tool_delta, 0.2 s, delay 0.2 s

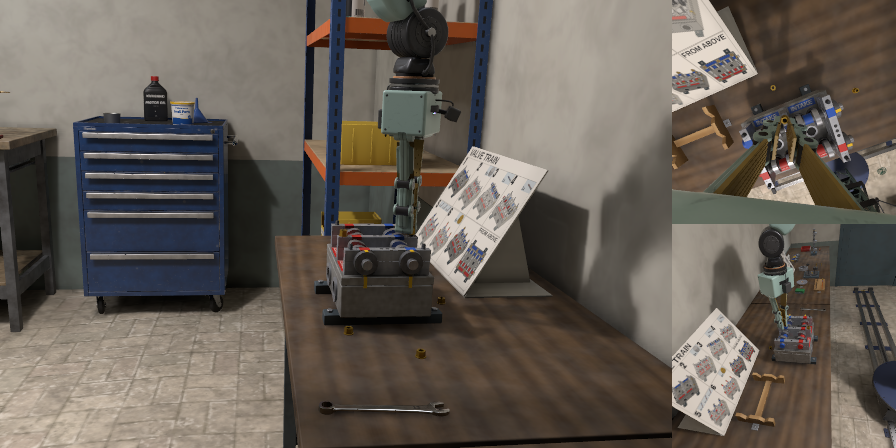R 142 257 1133, 0 100 0, -39 0 -92, 12. Base. Camera 427, 1 23 97, 100 -3 0

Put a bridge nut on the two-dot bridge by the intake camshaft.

R502493501500500573488 B500500500
